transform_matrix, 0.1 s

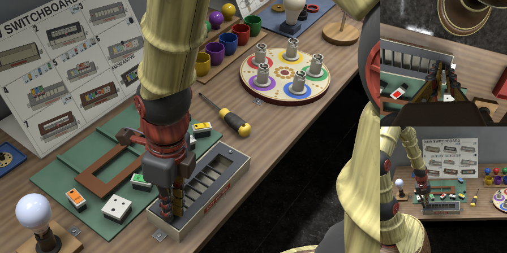R 412 -87 840, 1 1 -100, -36 93 0, 7. Camera 27 243 1533, 51 -52 -68, -72 -69 -1
matrix: -0.933 -0.360 0.007 0.412 -0.360 0.933 0.008 -0.087 -0.009 0.005 -1.000 0.840; gripper: 0.007

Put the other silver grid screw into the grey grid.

matrix: -0.995 -0.096 0.007 0.412 -0.096 0.995 0.004 -0.086 -0.008 0.003 -1.000 0.841; gripper: 0.014
